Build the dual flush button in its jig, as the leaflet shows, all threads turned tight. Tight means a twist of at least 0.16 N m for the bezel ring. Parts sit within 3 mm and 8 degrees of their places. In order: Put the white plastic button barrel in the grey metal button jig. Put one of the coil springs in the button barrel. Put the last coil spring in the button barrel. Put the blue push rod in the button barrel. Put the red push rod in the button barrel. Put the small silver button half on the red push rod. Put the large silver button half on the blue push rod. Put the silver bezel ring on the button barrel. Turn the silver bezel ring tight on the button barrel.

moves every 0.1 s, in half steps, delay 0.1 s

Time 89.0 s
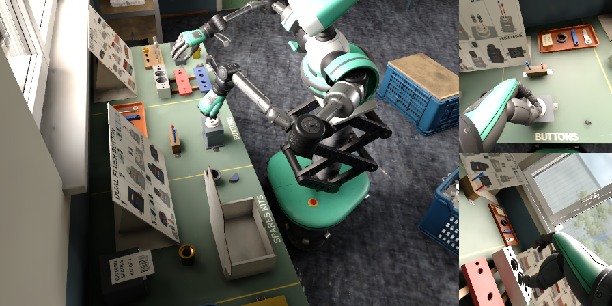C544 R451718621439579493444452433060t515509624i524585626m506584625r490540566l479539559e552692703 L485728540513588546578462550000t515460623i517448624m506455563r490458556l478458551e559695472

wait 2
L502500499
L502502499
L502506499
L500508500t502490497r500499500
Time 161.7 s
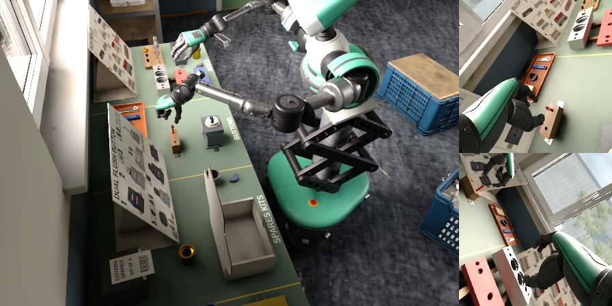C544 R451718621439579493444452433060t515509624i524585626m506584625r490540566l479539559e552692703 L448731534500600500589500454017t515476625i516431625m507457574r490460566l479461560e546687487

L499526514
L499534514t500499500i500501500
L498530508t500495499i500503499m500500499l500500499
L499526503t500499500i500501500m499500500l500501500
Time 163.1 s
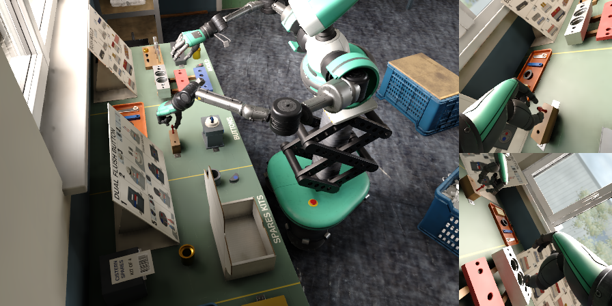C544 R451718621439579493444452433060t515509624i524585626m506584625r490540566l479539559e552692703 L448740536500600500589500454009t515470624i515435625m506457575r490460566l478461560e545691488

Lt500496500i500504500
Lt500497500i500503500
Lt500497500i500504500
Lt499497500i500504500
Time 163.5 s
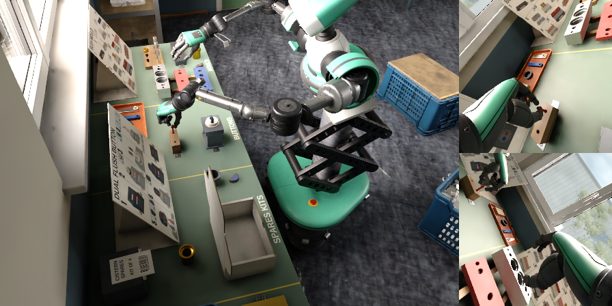C544 R451718621439579493444452433060t515509624i524585626m506584625r490540566l479539559e552692703 L448740536500600500589500454002t515466624i516440625m506457575r490460566l478461560e545691488

Lt499497500i500504500
Lt500497500i501504500
Lt500496500i500504500
Lt500498499i500503499m500500499
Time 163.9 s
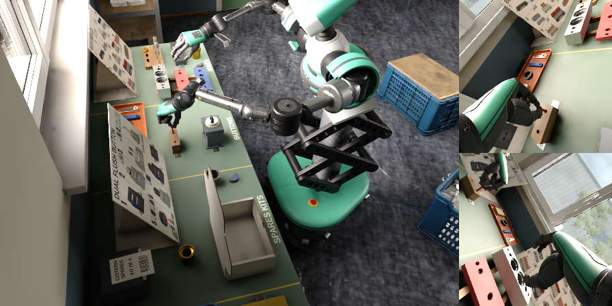C544 R451718621439579493444452433060t515509624i524585626m506584625r490540566l479539559e552692703 L448740536500600500589500454000t515463624i516443626m506457575r490460566l478461560e545691488

Lt501493497i501506497m500500497r500500498l501500498
Lt501489496i502510496r500500497
Lm500500497l501500497
Lm500500497r500500497
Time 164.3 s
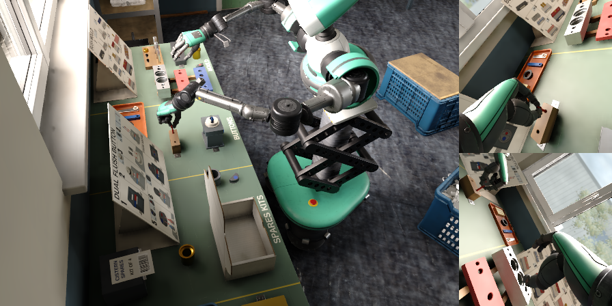C544 R451718621439579493444452433060t515509624i524585626m506584625r490540566l479539559e552692703 L448740536500600500589500454000t515462624i516445625m506457572r490460564l479461558e545691488

Lm500500497r500500497l501500497
Li501510496m500500497r500500497
hold
Lt502491497m500500497r500500497l500500498
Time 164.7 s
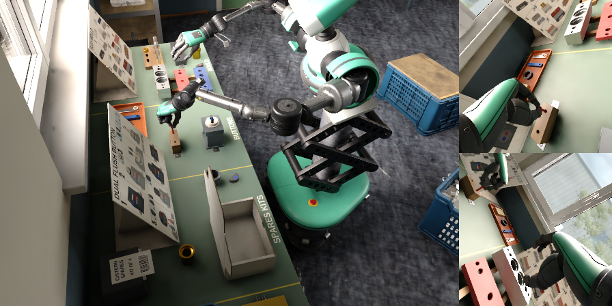C544 R451718621439579493444452433060t515509624i524585626m506584625r490540566l479539559e552692703 L448740536500600500589500454000t515462624i516445625m506456568r490460561l480461555e545691488

L500496500
L500478500m500500497r500499497l500499498
L501458502
L503448501m500500497l500499499e500472500
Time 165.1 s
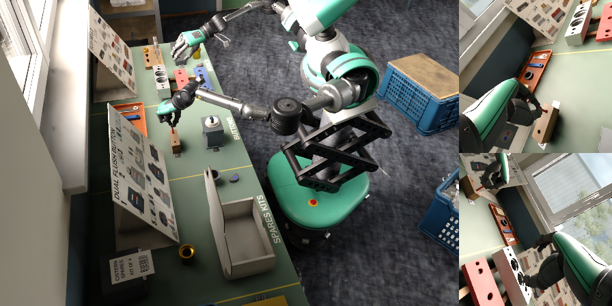C544 R451718621439579493444452433060t515509624i524585626m506584625r490540566l479539559e552692703 L448736536500600500589500454000t515462624i516445625m506456565r491459558l479460552e545690488

L504446500m500499498r499499499l500499499
L513440502499498503500
L528434505501498506500
L564432508501496513500r500499499l500499499
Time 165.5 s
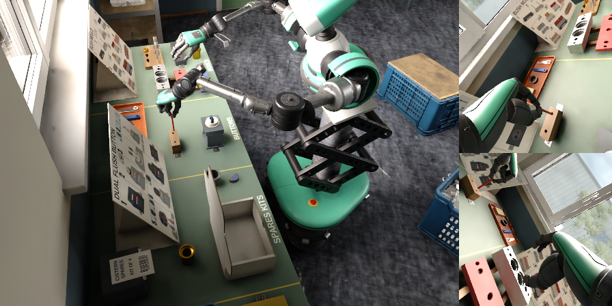C544 R451718621439579493444452433060t515509624i524585626m506584625r490540566l479539559e552692703 L449726537499600500589501455000t515462624i516445625m506455563r490459557l479459551e546685487

L597430510501494518500e568466425
L615432513501494511500
L618434514502494499500
L610446516499494487500
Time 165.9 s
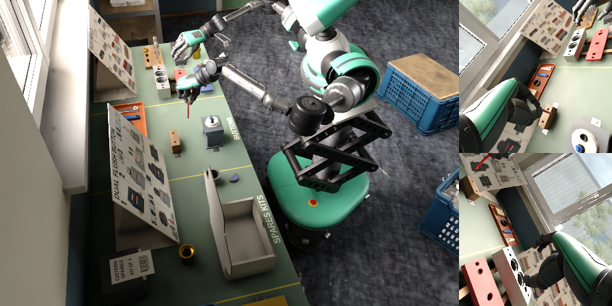C544 R451718621439579493444452433060t515509624i524585626m506584625r490540566l479539559e552692703 L468712538489599501590510458000t515462624i516445625m506455563r490458556l478458551e558679474

L598464516500494479500e530472483
L563500510499496482500
L529532502
L506534499
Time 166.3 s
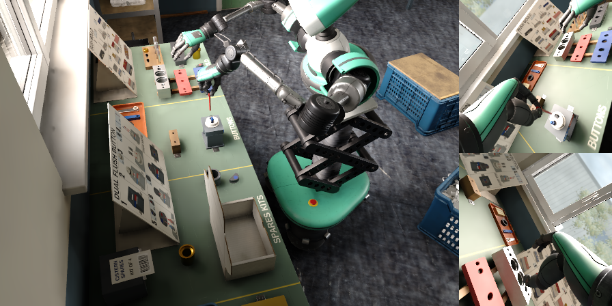C544 R451718621439579493444452433060t515509624i524585626m506584625r490540566l479539559e552692703 L485709541499600500592501462000t515462624i516445625m506455563r490458556l478458551e565676469

L500516500
hold
hold
L500498500
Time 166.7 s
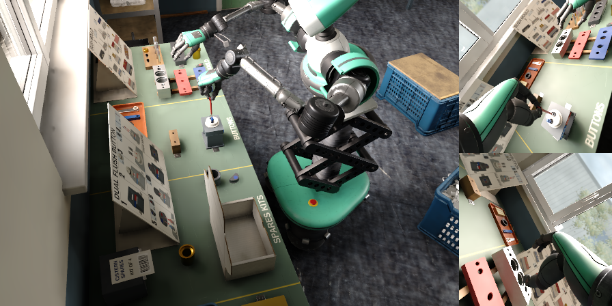C544 R451718621439579493444452433060t515509624i524585626m506584625r490540566l479539559e552692703 L485711541500600500592500462000t515462624i516445625m506455563r490458556l478458551e565677469

hold
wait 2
L502500499
L501502497504500503500
L501504497
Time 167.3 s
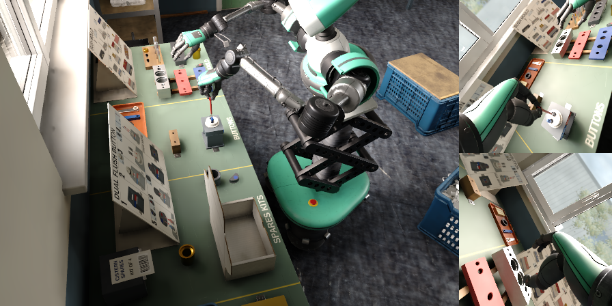C544 R451718621439579493444452433060t515509624i524585626m506584625r490540566l479539559e552692703 L485711541500600500592500462000t515462624i516445625m506455563r490458556l478458551e565677469

L501506497504500503500
L500508500
L500510500
L500510500
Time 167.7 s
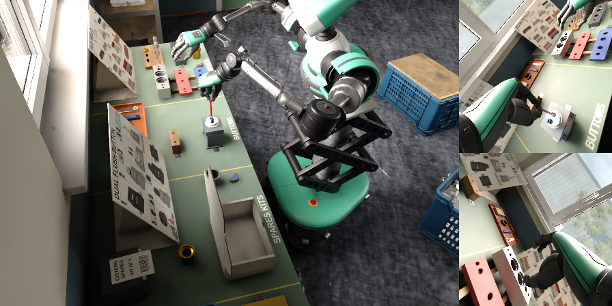C544 R451718621439579493444452433060t515509624i524585626m506584625r490540566l479539559e552692703 L485713540498600502592503462000t515462624i516445625m506455563r490458556l478458551e566678468

L500512500
L500512500
L502512499
L502510499
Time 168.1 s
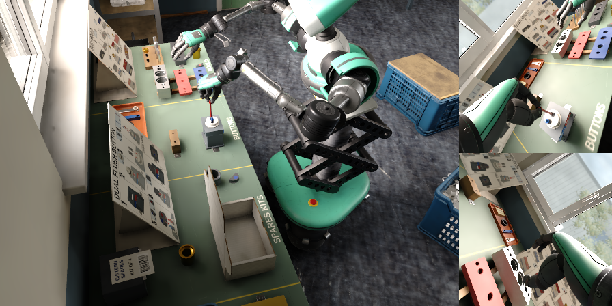C544 R451718621439579493444452433060t515509624i524585626m506584625r490540566l479539559e552692703 L485715540498600502592503462000t515462624i516445625m506455563r490458556l478458551e566679468

L500512500
L500512500
L501512502
L501510502
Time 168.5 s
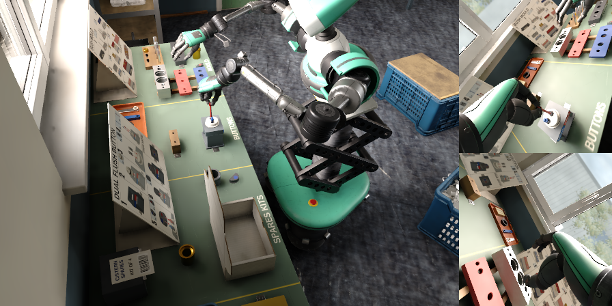C544 R451718621439579493444452433060t515509624i524585626m506584625r490540566l479539559e552692703 L485717540498600502592503462000t515462624i516445625m506455563r490458556l478458551e566680468

L500512500
L500508500
hold
L500500500
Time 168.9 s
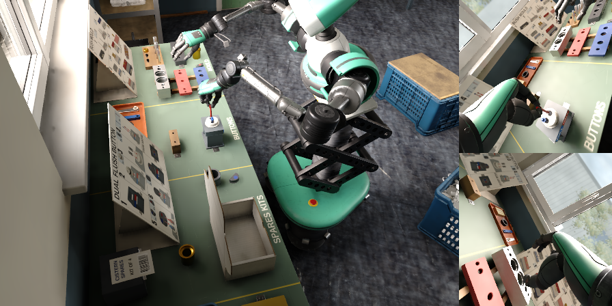C544 R451718621439579493444452433060t515509624i524585626m506584625r490540566l479539559e552692703 L485720541498600502592503462000t515462624i516445625m506455563r490458556l478458551e566681467

hold
hold
L500512500
L500526500
L502536499e502506499
